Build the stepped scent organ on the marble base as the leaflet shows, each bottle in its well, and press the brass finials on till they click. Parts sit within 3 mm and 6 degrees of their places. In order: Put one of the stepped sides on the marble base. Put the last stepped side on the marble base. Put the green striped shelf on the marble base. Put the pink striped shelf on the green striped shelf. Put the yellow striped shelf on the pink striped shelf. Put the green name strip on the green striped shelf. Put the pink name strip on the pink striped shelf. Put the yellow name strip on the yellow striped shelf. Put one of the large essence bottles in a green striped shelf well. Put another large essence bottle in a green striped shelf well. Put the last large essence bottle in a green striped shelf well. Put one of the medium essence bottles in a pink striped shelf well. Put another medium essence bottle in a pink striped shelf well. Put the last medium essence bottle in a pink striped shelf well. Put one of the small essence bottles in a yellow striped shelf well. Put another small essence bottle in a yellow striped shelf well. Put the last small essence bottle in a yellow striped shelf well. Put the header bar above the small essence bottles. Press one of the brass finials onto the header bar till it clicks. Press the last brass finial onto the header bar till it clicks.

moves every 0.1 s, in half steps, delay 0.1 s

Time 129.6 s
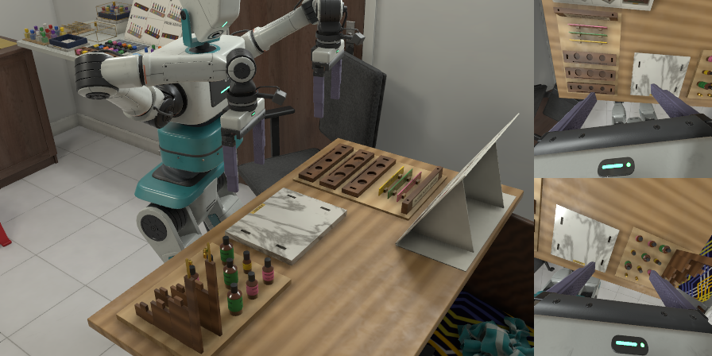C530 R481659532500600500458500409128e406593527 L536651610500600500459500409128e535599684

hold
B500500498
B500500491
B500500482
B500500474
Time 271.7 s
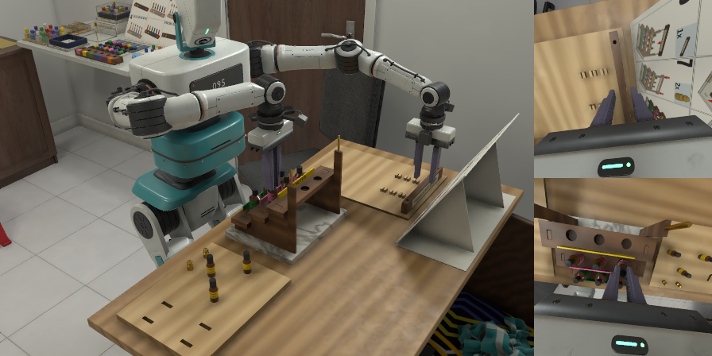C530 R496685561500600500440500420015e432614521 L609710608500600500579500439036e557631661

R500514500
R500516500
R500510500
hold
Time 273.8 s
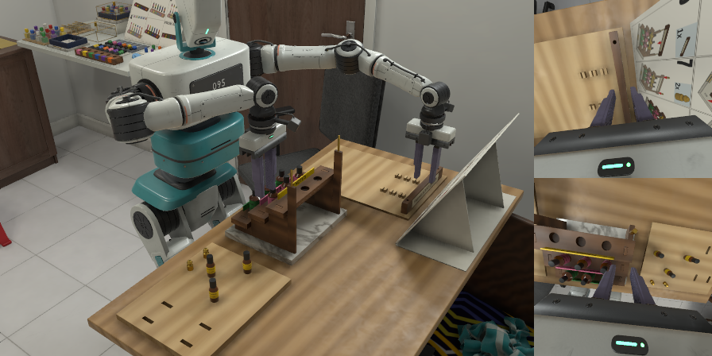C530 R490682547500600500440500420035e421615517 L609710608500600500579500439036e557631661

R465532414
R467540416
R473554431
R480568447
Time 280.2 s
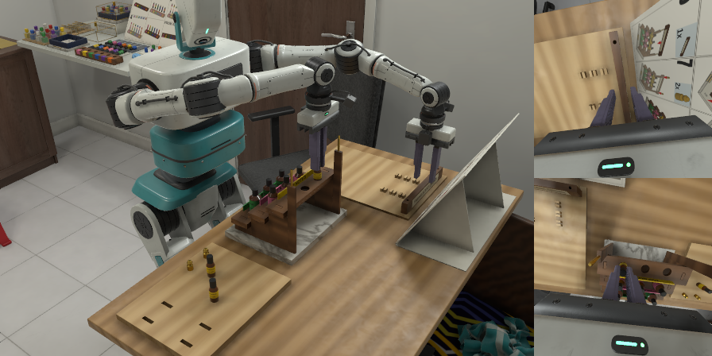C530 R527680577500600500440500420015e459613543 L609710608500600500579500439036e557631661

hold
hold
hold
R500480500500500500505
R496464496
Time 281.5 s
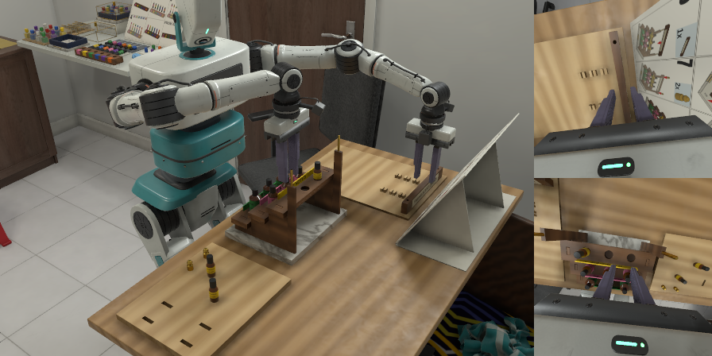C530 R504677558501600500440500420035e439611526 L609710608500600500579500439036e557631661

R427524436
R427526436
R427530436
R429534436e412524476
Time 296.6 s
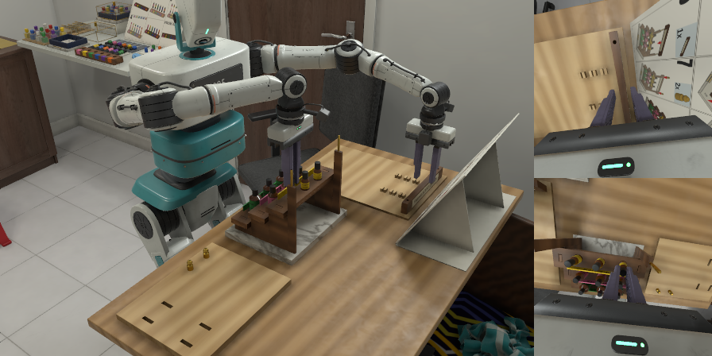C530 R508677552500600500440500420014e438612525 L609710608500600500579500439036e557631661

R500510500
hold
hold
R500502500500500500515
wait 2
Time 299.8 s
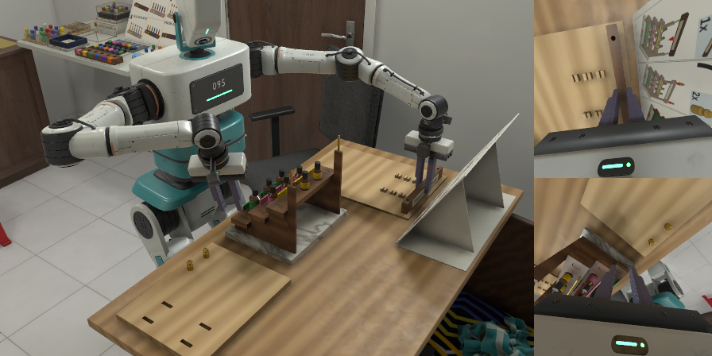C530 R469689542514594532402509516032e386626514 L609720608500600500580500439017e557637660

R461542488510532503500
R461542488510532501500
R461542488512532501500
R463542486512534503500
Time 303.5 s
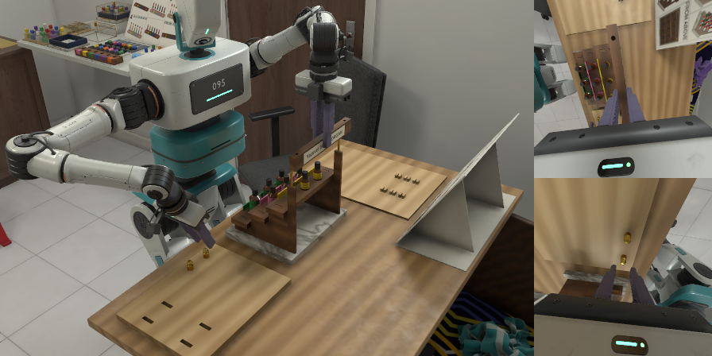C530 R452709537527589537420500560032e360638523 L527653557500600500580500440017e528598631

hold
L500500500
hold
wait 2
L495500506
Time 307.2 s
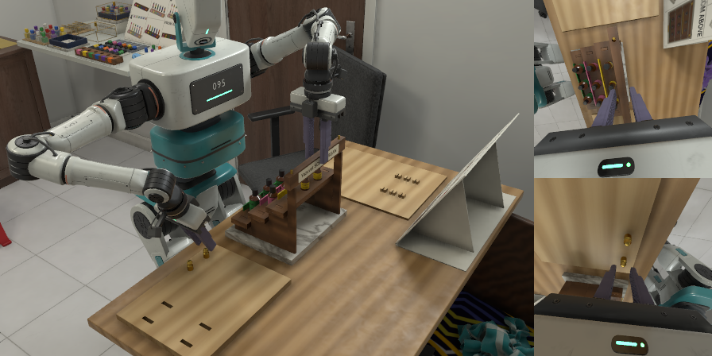C530 R453712537527589537420500560032e361638523 L525663559500600500580500440032e533600634

R500514500 L528474557e526480555
R500504500 L536484576
L541490587
L543492589
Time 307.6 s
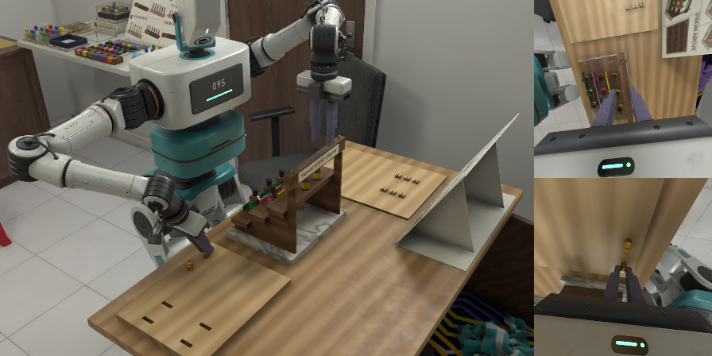C530 R453716537528588537420500561014e361638523 L530656571500600500580499440032e538595646

L544496591
L544500591e526504591
L542504591e521506589
L542504591e517512588
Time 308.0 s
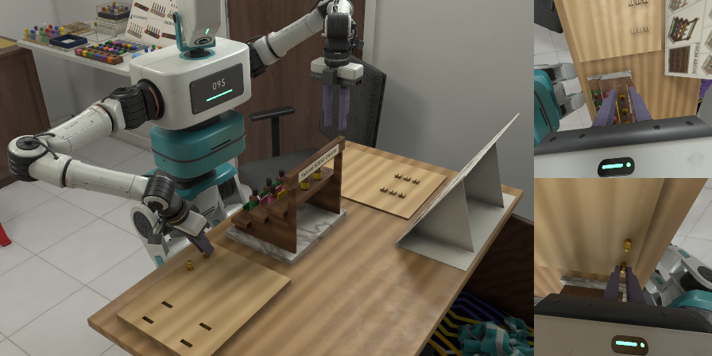C530 R453716537529588537420500561014e361638523 L540656591500600499580499440032e546596666

L544504591
L544504591
L542504591
L541504587
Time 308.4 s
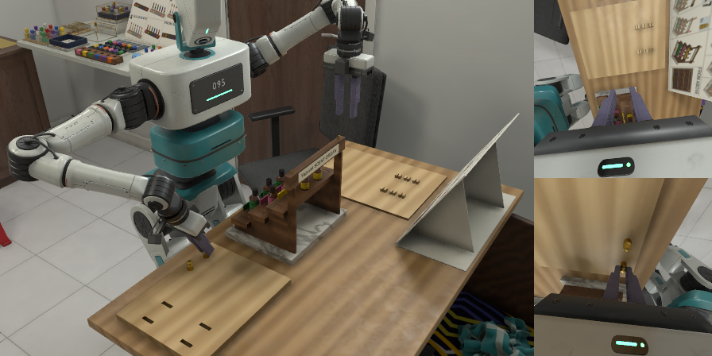C530 R453716537528588537420500561014e361638523 L550657612500600499580500440032e550600686

L531504570
L523502549e494512540
L512500523
hold
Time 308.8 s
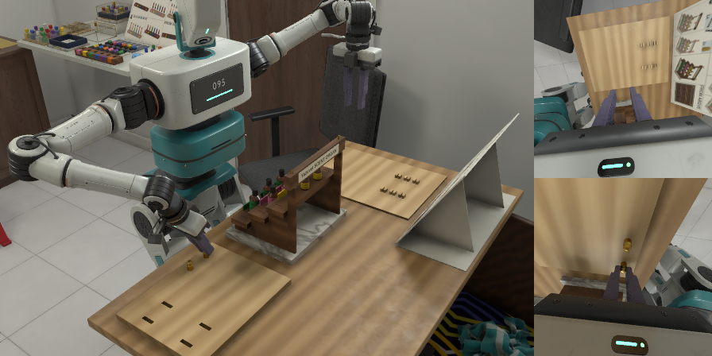C530 R453716537528588537420500561014e361638523 L558657627500600499580500440032e549606700

hold
hold
hold
R508480503
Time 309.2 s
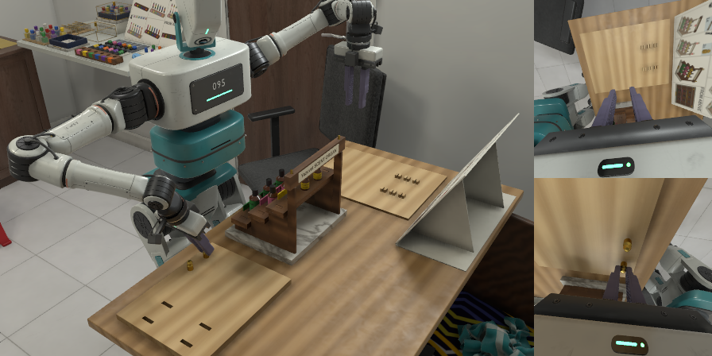C530 R453716537528588537420500561014e361638523 L558657628500600500580500440032e549606701

R521460510
R542448521e534480482 Le500500500
R561440531
R573434534
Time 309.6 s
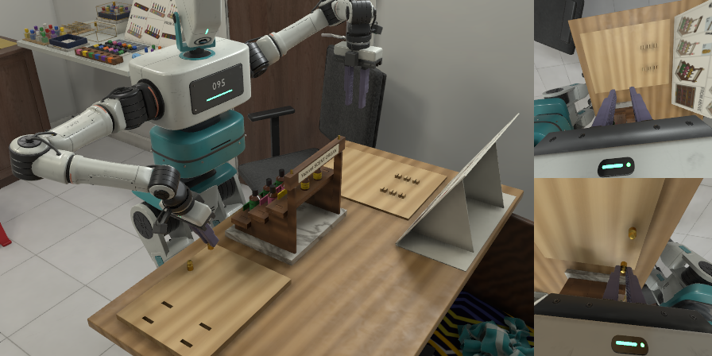C530 R458709539528589537420500561014e365636521 L558657628500600500580500440032e549606701

R574432538
R575432536
R575432536
R575432536e578458490
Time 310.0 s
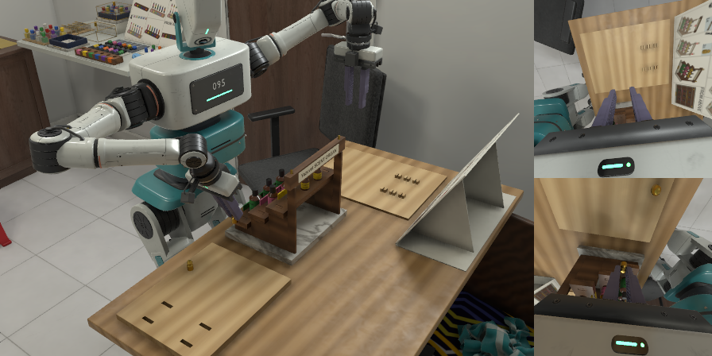C530 R474694547528589537420500560014e381629515 L558657628500600500580500440032e549606701

R575432536e579456497
R575432536e580458503
R576434536e580460509
R576438538e581460515
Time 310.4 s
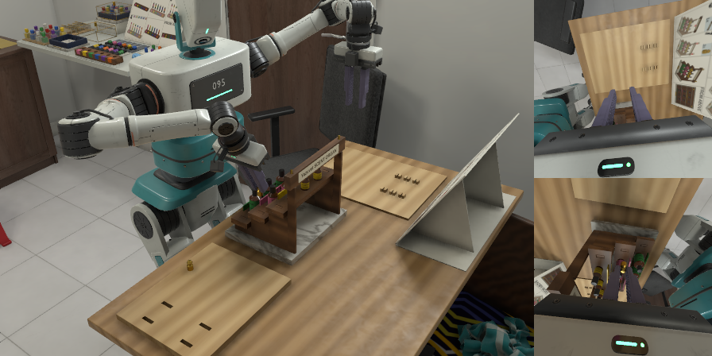C530 R491678555528589537420500560014e399620514 L558657628500600500580500440032e549605701

R578440539
R580440539
R580440539
R580440539
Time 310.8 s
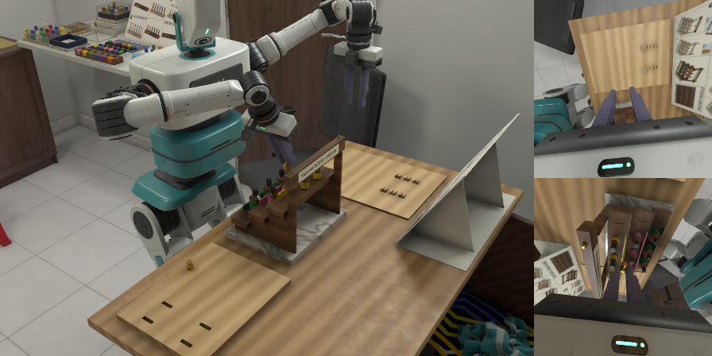C530 R508665563528589537420500560014e418611518 L558657628500600500580500440032e549605701

R580444539
R580452541
R580464539500500498500e575480554
R567478531
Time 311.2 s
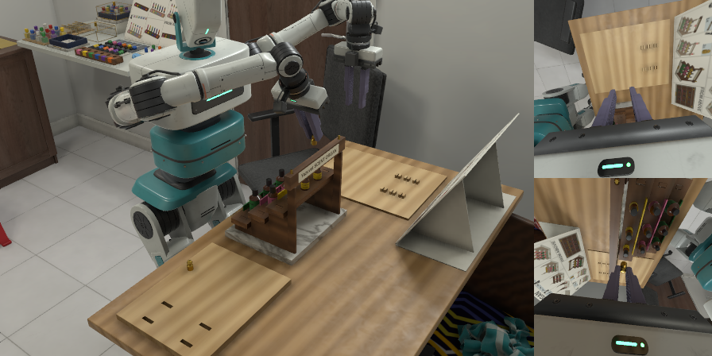C530 R526652572527589537420499560014e436606527 L558657628500600500580500440032e549606701

R550490524
R529504513
R513514505
L500500500
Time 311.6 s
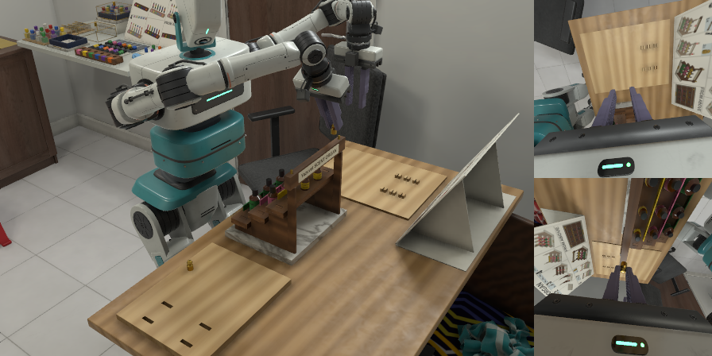C530 R538650577528589537420500560014e447604536 L558657628500600500580500440032e549606701

R500504500
hold
hold
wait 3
R507500509
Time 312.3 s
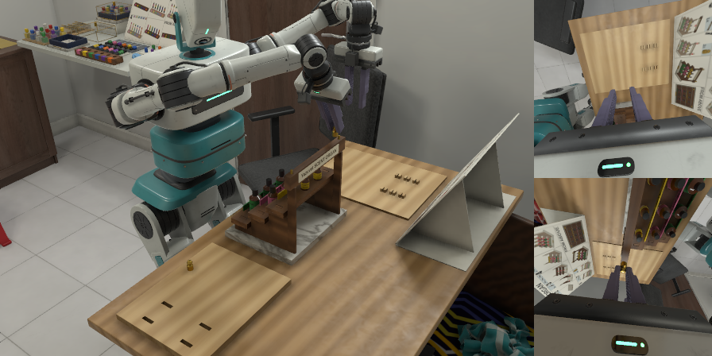C530 R538651578528588537420500560014e447605535 L558657628500600500580500440032e549606701

R512502517
R512504519
R510504515
R507504511
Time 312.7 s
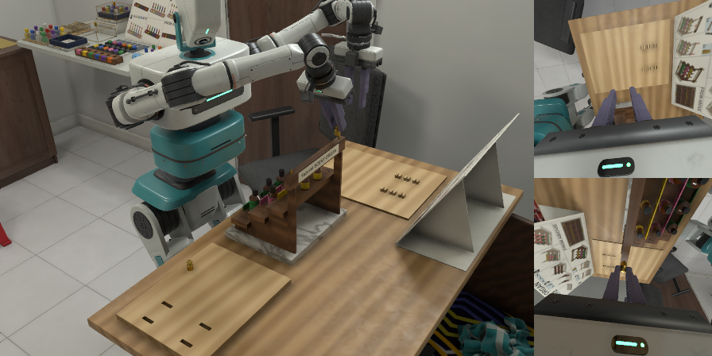C530 R540652580528589537420500560014e450605537 L558657628500600500580500440032e549606701

R503506506
R502508504
R500510502
R500510500
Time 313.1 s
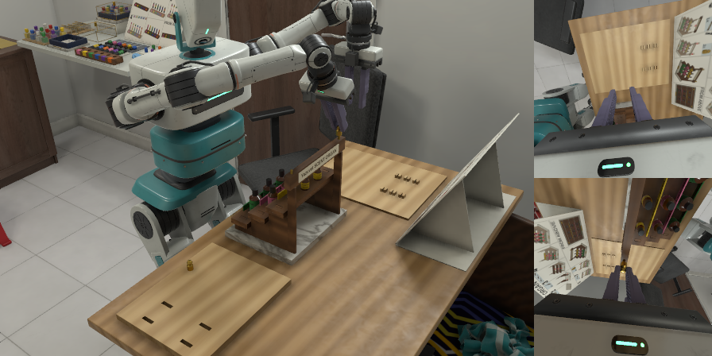C530 R542653582528588537420500560014e451606538 L558657628500600500580500440032e549606701

R500508498
R500506500
hold
hold
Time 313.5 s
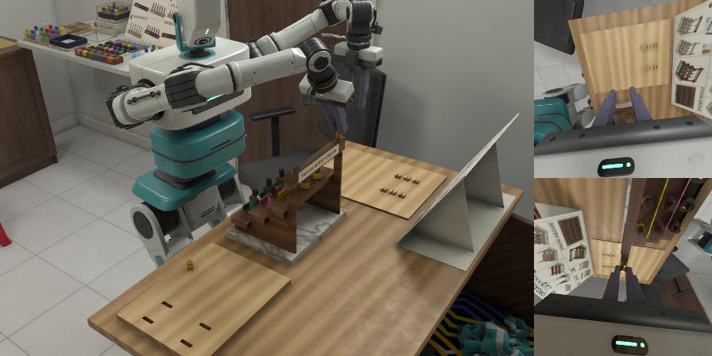C530 R542655582528588537420500560014e451606537 L558657628500600500580500440032e549606701

hold
R500504500
R500510500
R500516500
R500522500
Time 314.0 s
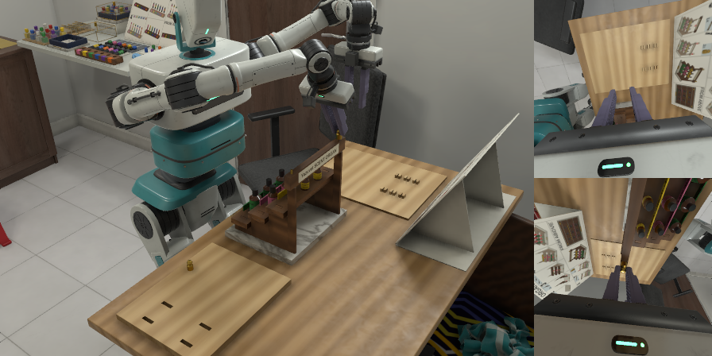C530 R542656582529588537420500560014e451607537 L558657628500600500580500440032e549606701

R500530500
R498536498
R498536498
hold
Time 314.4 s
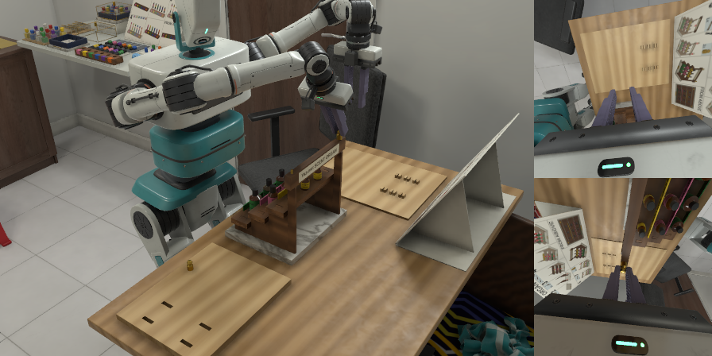C530 R542656582531587538420501561014e450608536 L558657628500600500580500440032e549606701

R498522500
R498514500
R500512500
hold
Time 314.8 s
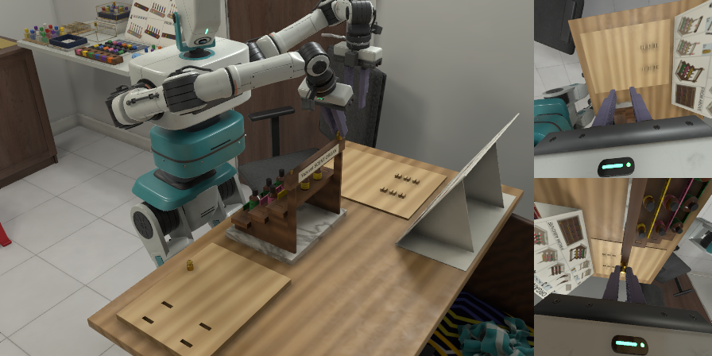C530 R542657582530588538420501560014e450608536 L558657628500600500580500440032e549606701

hold
hold
R500504500
R500498500
R500494500
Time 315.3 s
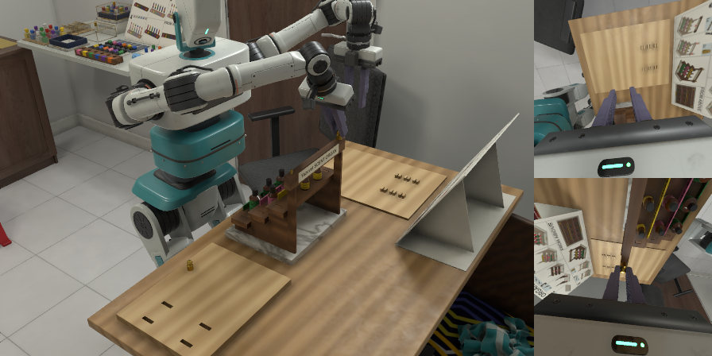C530 R542657582529588537420501560014e450607537 L558657628500600500580500440032e549606701

R500492500
hold
R500492500500500500500
hold
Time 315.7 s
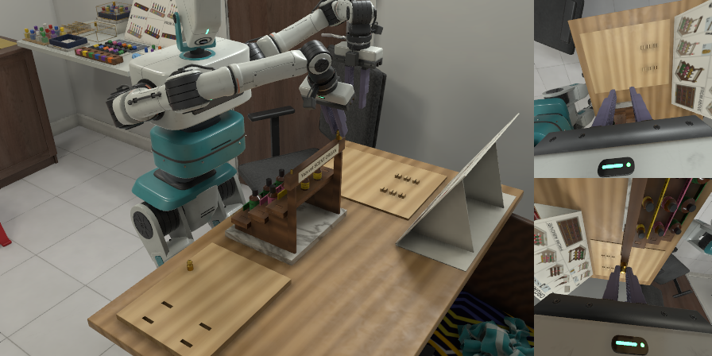C530 R542657582528589537420500560014e451607537 L558657628500600500580500440032e549606701

hold
R500498500
R500500500500500500514
hold
R500500498
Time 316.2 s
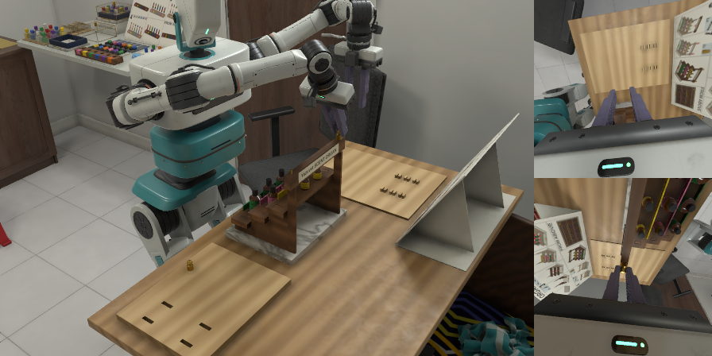C530 R542656582528589537420500560014e451607538 L558657628500600500580500440032e549606701

hold
R498500500
hold
hold
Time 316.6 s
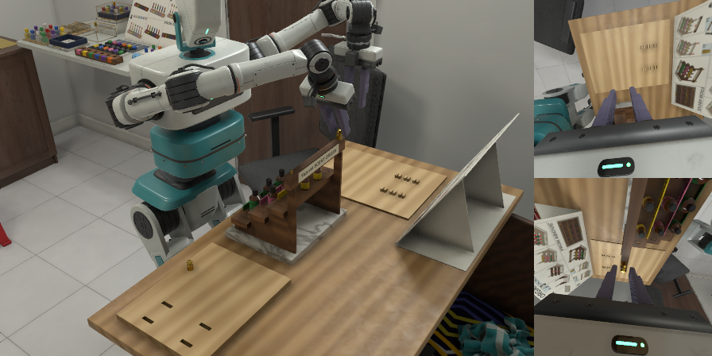C530 R542656582528589537420500560028e451607538 L558657628500600500580500440032e549606701

hold
hold
hold
R500502500
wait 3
R496480498500500500504
R490464495
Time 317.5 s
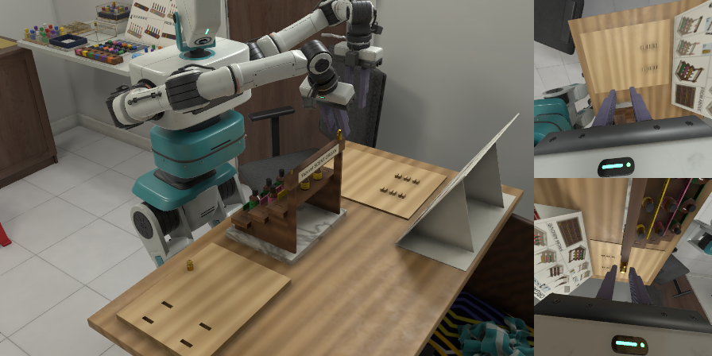C530 R542657582528589537420500560028e451607537 L558657628500600500580500440032e549606701

R472470483
R449486468e450486464
R428504456e429494448
R417520451e418506443
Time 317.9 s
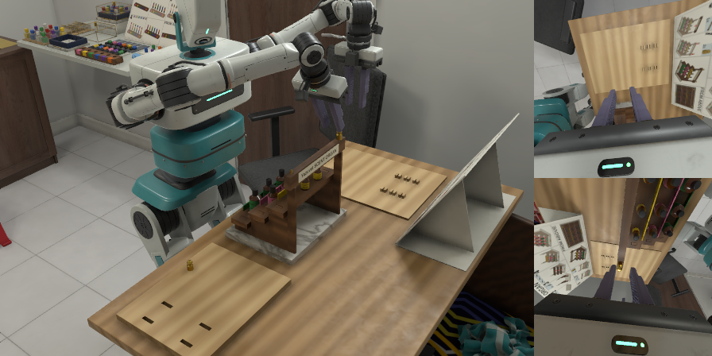C530 R535651578528589537420500560032e445604534 L558657628500600500580500440032e549606701

R413530448
R413534448
R415542449
R419550451
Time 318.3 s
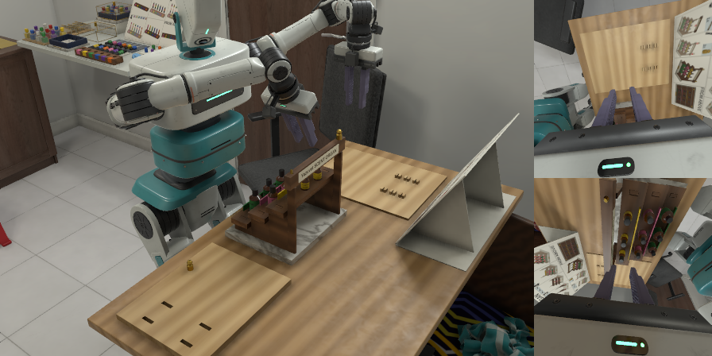C530 R516657567529589537420501560032e425607522 L558657628500600500580500440032e549606701

R421554453
R423556453e414534477
R423556453e415532485
R423556453e416534491
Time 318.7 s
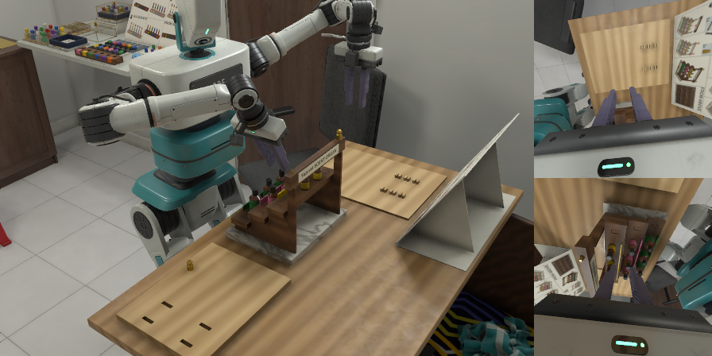C530 R498668557529588537420501560032e406615515 L558657628500600500580500440032e549606701

R423556453
R423556451
R421556453
R421556453
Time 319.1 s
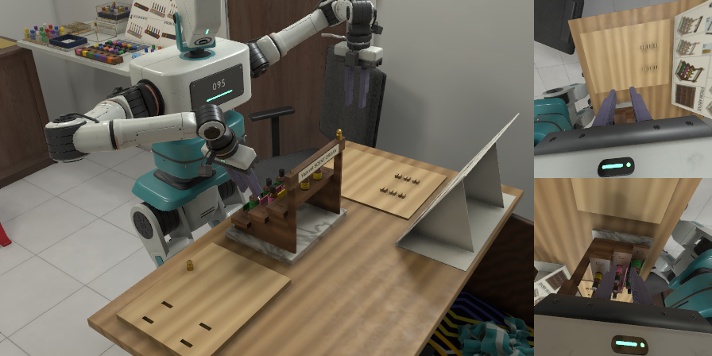C530 R481681547529588537420501560032e387624514 L558657628500600500580500440032e549606701

R423554453
R423556453
R423556453
R425554454
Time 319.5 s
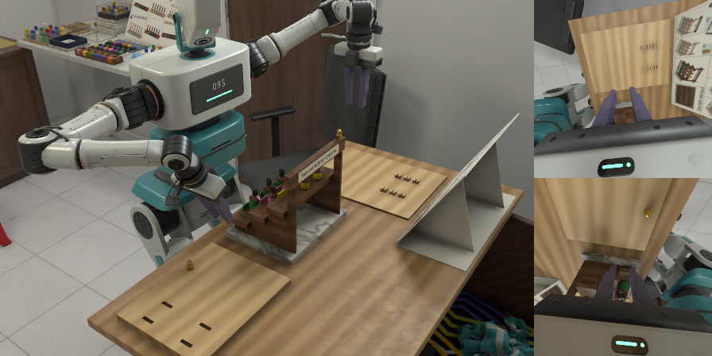C530 R463693536528588537420500560032e369633519 L558657628500600500580500440032e549606701

R430550456
R440546463
R456542475
R472536483
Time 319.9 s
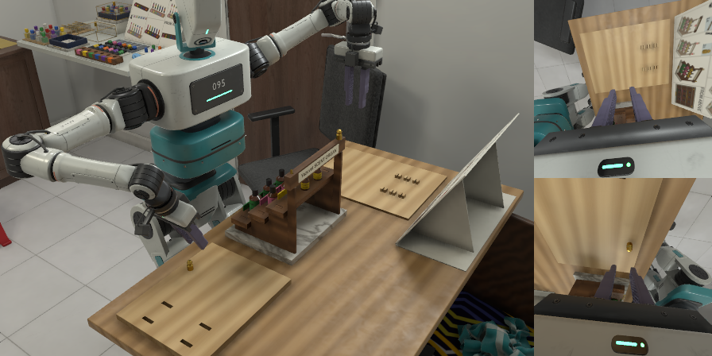C530 R447705527528588537420500560032e357638526 L558657628500600500580500440032e549606701

R487522491
hold
hold
hold
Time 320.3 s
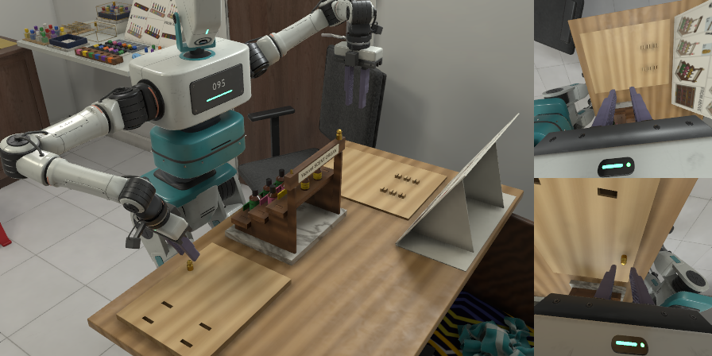C530 R443710525528589537420500560032e355639527 L558657628500600500580500440032e549606701

hold
hold
hold
R502498500
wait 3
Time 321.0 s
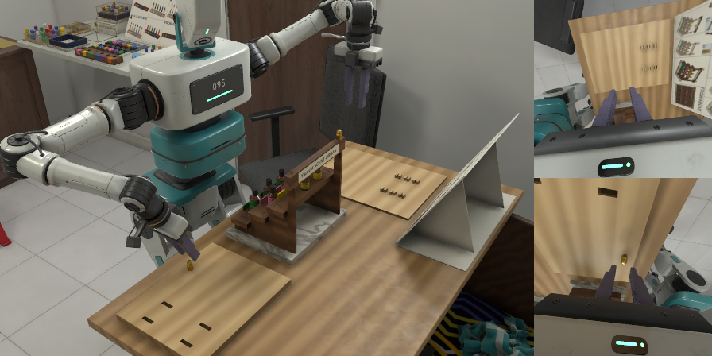C530 R444709525528589537420500560032e356638527 L558657628500600500580500440032e549606701

R500514500
R500528500
R500532500
R500526500
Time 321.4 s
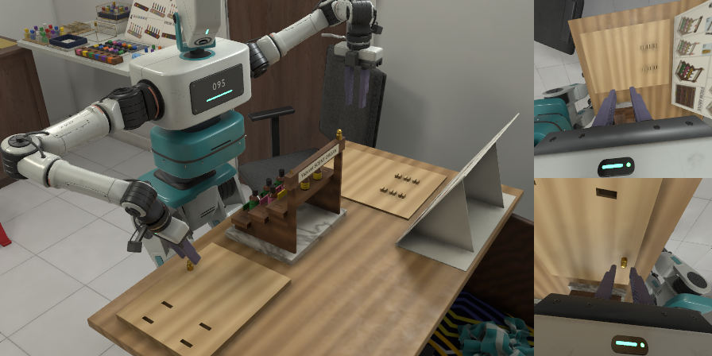C530 R444713525528589537420500560032e356639526 L558657628500600500580500440032e549606701

R500514500
R500504500
hold
R500500500500500500468
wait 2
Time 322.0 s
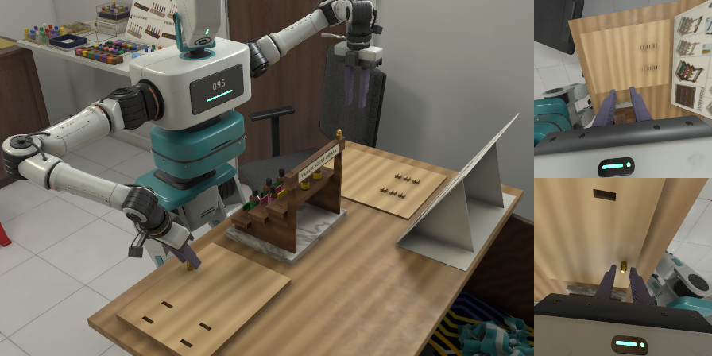C530 R444716525528589537420500560032e357639526 L558657628500600500580500440032e549606701

hold
hold
hold
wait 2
R508480501
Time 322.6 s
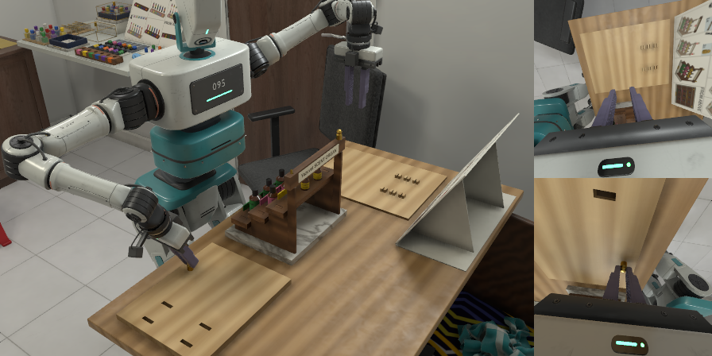C530 R444716525528589537420500560014e357639526 L558657628500600500580500440032e549606701

R520458504
R540442506
R559432508e541478476
R569426512e553472472
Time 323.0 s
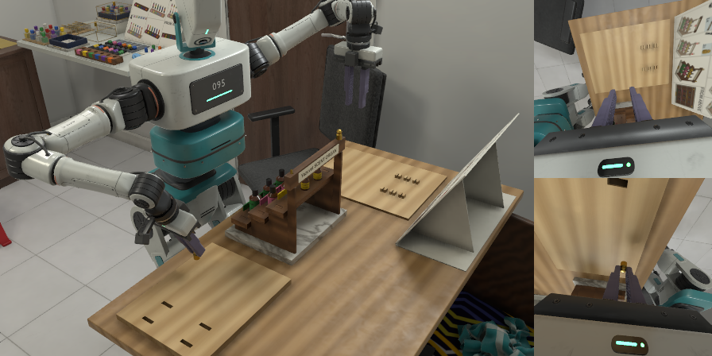C530 R450706526528589537420500560014e359638524 L558657628500600500580500440032e549606701

R571424512e557470472
R569424512e557470476
R569422512e563466479
R571424512e562464483
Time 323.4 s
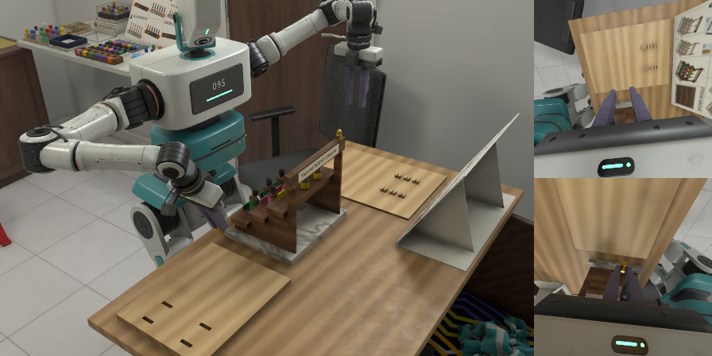C530 R466689528527589537420500560014e372631518 L558657628500600500580500440032e549606701

R571424512e564462487
R571424512e567460491
R571424510
R571424510
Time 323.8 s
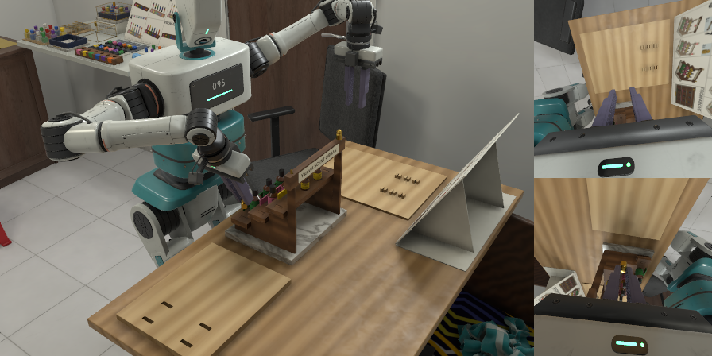C530 R482672531527589537420500560014e387622514 L558657628500600500580500440032e549605701

R571424512
R569426512
R565434511
R553452510
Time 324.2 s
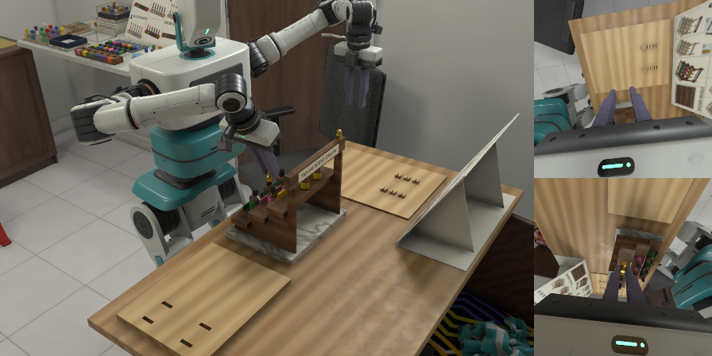C530 R497655533527589537420499560014e404614515 L558657628500600500580500440032e549606701

R538470506
R522492502
R512510501e504498502
hold
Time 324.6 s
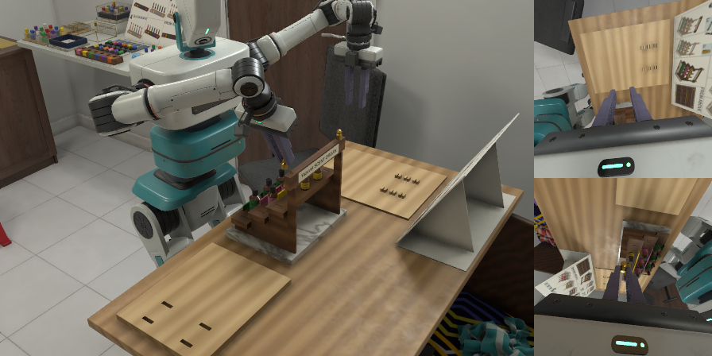C530 R505650534527589537420500560014e414610517 L558657628500600500580500440032e549606701

hold
hold
hold
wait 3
R507502507
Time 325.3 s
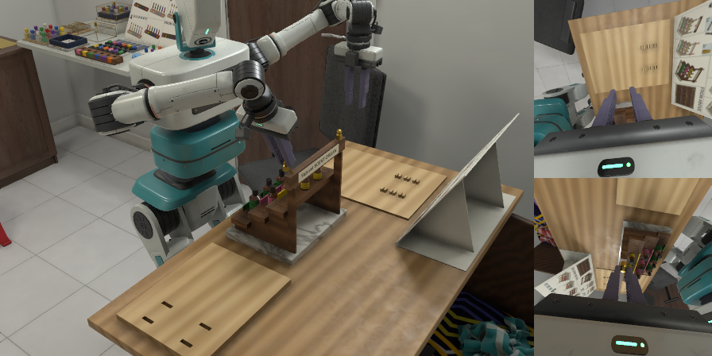C530 R505651534528589537420500560014e414610518 L558657628500600500580500440032e549606701

R512502515
R514504518
R510504515
R507506511
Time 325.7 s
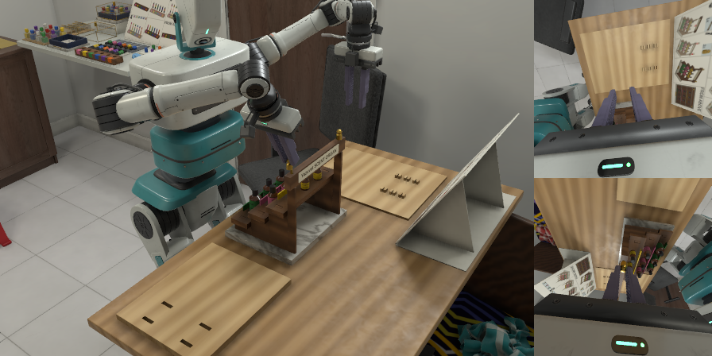C530 R508652537528589537420500560014e416610518 L558657628500600500580500440032e549606701

R505508507
R504510504
R502510500
R500510498
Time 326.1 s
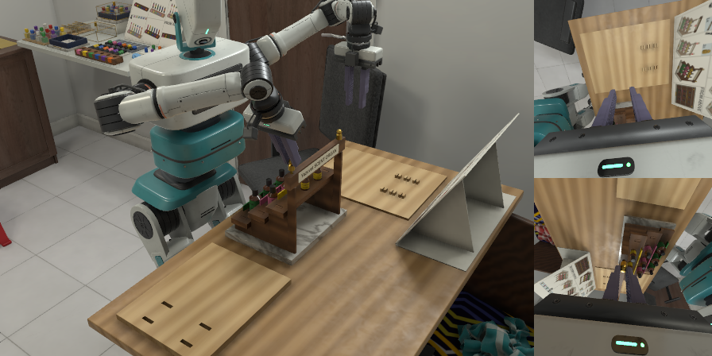C530 R509654538528589537420500560014e417610518 L558657628500600500580500440032e549606701

R500508500
hold
R500502500
hold
hold
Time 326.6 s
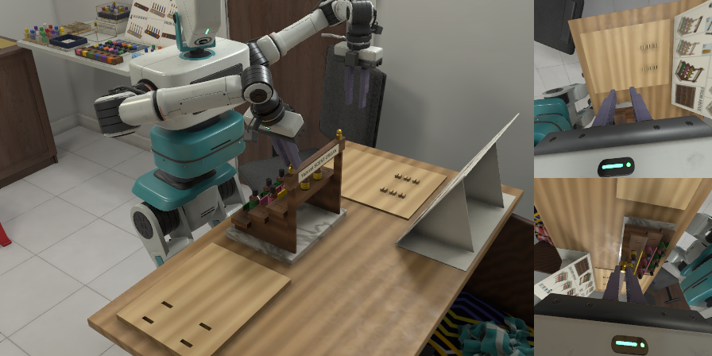C530 R509655538528589537420500560014e417611518 L558657628500600500580500440032e549606701

R500506500
R500512500
R500516500
R500524498500500500500
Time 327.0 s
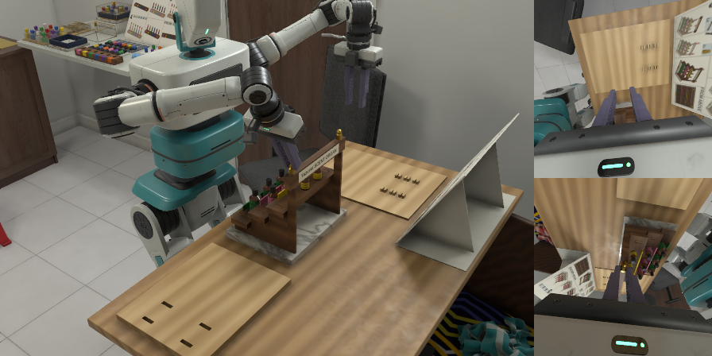C530 R509656539528588537420501560014e416611517 L558657628500600500580500440032e549606701

R498532498
R498536498
R498538498
R498532498
